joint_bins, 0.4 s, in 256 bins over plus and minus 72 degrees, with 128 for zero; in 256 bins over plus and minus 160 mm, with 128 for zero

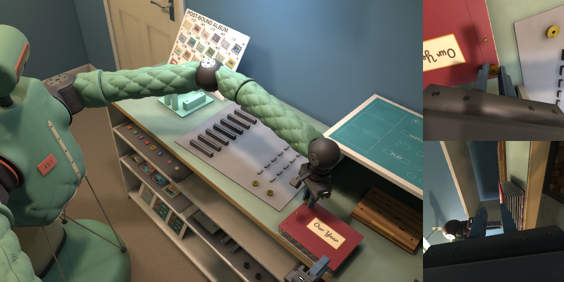R joints 102 41 -123 81 -117 -31 121, 1029 -173 880, 58 81 1, 9 -5 -99, 26. L joints 100 17 -100 61 -79 89 -108, 990 41 877, 0 0 -100, -47 88 1, 19. Torso joints 462. Base. Camera 822 -704 1758, -14 73 -67, 98 20 1

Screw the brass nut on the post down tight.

128 128 128 128 128 128 128 60 126 128 132 128 124 130 52 70 128 128 128 128
